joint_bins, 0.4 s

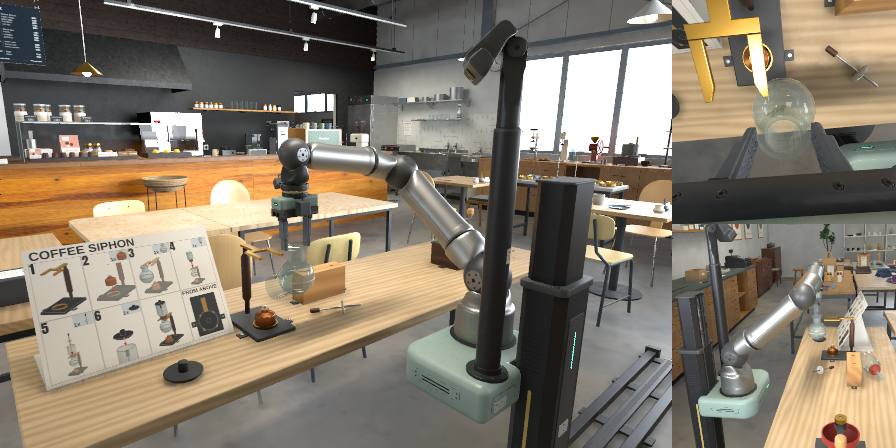R joints 5 51 98 91 -51 97 91, 358 367 247, 1 -1 -100, 1 -100 1, 55. Torso joints 377. Base. Camera -537 963 525, 76 -62 -21, -63 -78 1

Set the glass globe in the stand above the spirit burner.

99 132 110 104 122 129 127 106 127 128 128 128
